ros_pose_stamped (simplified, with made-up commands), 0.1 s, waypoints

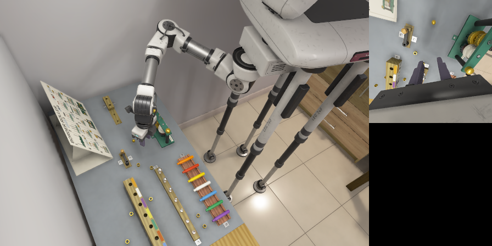R 665 76 126, 0 1 -100, -69 -72 0, 33. Base. Camera 761 652 1056, -25 -54 -81, -95 29 10
pose: {position: {x: 0.6650, y: 0.0759, z: 0.1259}, orientation: {x: -0.928, y: 0.371, z: 0.001, w: 0.002}}
gripper: {position: 0.0329}
base: {forward: 0.0000, left: 0.0000, turn_left: 0.000}

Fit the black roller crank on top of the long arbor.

pose: {position: {x: 0.7033, y: 0.0891, z: 0.1136}, orientation: {x: -0.881, y: 0.474, z: 0.001, w: 0.003}}
base: {forward: -0.0004, left: 0.0002, turn_left: -0.001}
